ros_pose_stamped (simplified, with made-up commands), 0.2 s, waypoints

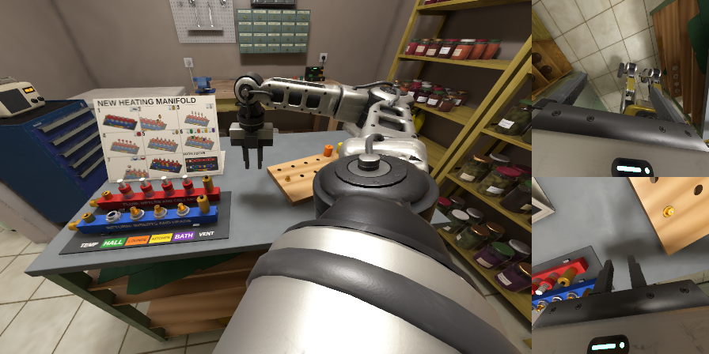R 322 -449 125, 0 1 -100, -88 -47 0, 26. L 305 264 318, 0 0 -100, 0 -100 0, 110. Base. Head -62 38. Camera 81 -76 427, 37 -69 -62, -88 -47 0
right_pose: {position: {x: 0.3218, y: -0.4494, z: 0.1254}, orientation: {x: -0.857, y: 0.515, z: 0.001, w: 0.003}}
right_gripper: {position: 0.0264}
left_pose: {position: {x: 0.3055, y: 0.2643, z: 0.3182}, orientation: {x: 1.000, y: 0.000, z: 0.000, w: 0.000}}
left_gripper: {position: 0.1100}
base: {forward: 0.0000, left: 0.0000, turn_left: 0.000}
head: {pan: -1.081, tilt: 0.669}

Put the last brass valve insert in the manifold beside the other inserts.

right_pose: {position: {x: 0.2871, y: -0.4928, z: 0.1224}, orientation: {x: -0.857, y: 0.516, z: 0.001, w: 0.001}}
left_pose: {position: {x: 0.3054, y: 0.2643, z: 0.3182}, orientation: {x: 1.000, y: 0.000, z: 0.000, w: 0.000}}
